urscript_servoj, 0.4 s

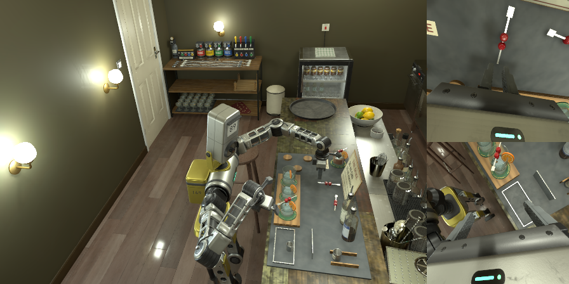R joints 129 83 -81 127 134 -94 -11, 275 -233 222, 18 47 -87, 93 -36 0, 110. L joints 107 33 -104 72 105 -91 33, 539 211 68, 0 0 -100, -7 -100 0, 20. Torso joints 479. Base. Camera 361 -1300 1249, -22 82 -54, 98 20 -8
servoj([2.2469, 1.4468, -1.4105, 2.2135, 2.3311, -1.6323, -0.1965]) # right
rq_move(0) # right
servoj([1.8664, 0.5825, -1.8064, 1.2628, 1.8244, -1.5854, 0.5809]) # left
rq_move(209) # left
set_torso([0.479])
set_base([0.000, 0.000, 0.0000])

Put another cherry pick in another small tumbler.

servoj([1.7920, 0.6031, -1.8152, 1.3004, 1.7785, -1.5095, 0.5975]) # left
set_base([0.000, 0.000, 0.0003])
